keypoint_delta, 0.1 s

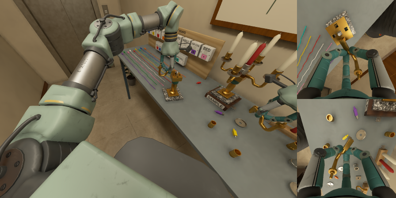R 445 323 215, -6 99 13, 100 6 4, 5, tips 0 -19 146, 4 4 145, -7 4 145. L 115 304 506, 8 99 -10, 14 -11 -99, 4, tips 0 16 145, 4 -5 144, -6 -5 143. Base. Camera 497, 0 73 68, 100 0 0

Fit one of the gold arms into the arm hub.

R500499500493501499506501500t500520489i477486481m522487483 L499503496502501501501501510t500481490i481513484m519512485 B500500500
